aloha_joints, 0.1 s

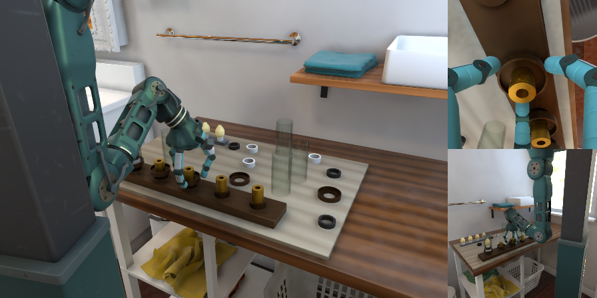R joints 6 -10 129 -33 -93 -132, 332 -86 67, 1 0 -100, -45 89 -1, 58, tips 0 -37 152, 32 19 152, -33 19 152. Torso joints 730. Base. Camera -407 -377 528, 87 23 -44, 23 -97 -4
[0.099, -0.178, 2.250, -0.575, -1.630, -2.307, 0.39, 0.000, -0.037, 0.152, 0.032, 0.019, 0.152, -0.033, 0.019, 0.152, 0.730, 0.000, 0.000, 0.000]

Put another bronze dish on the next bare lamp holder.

[0.099, -0.178, 2.251, -0.575, -1.630, -2.307, 0.47, 0.000, -0.042, 0.152, 0.037, 0.021, 0.152, -0.037, 0.022, 0.152, 0.730, 0.000, 0.000, 0.000]
